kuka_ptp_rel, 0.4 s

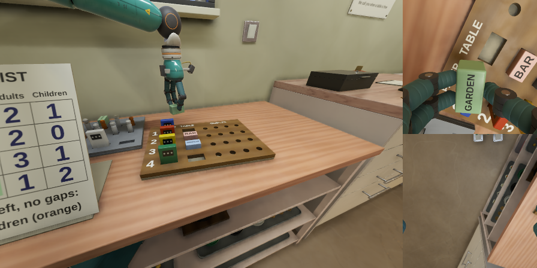R joints 128 72 -65 102 132 -115 -19, 318 -192 1294, 0 0 -100, 0 100 0, 126, tips 0 -75 146, 12 74 147, -12 74 147. L joints 62 88 -64 91 -85 76 -80, 440 473 900, 0 0 -100, -14 -99 0, 22, tips 0 20 145, 12 -19 146, -12 -20 146. Torso joints 480. Base. Head 46 30. Camera 171 65 1059, 60 62 -51, 72 -70 0

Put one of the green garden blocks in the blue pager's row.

R: PTP_REL {A1 0.04, A2 0.02, A3 0.02, A4 0.07, A5 0.05, A6 0.01, A7 0.08}
L: PTP_REL {A1 -1.76, A2 -7.68, A3 -1.42, A4 -2.34, A5 -4.93, A6 -3.27, A7 -15.92}
L: GRIP(7.9)
